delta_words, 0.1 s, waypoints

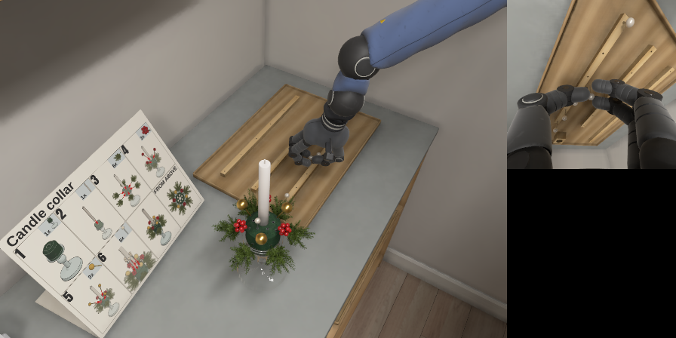R 151 818 798, -18 96 22, -98 -21 7, 2, tips 0 -14 158, 15 10 159, -15 12 160. Base. Camera 898, 0 73 68, 100 0 0

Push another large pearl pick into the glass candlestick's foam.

R left 1 up 26 near 8 close 2t500501500i500501500m500499499 B500500500
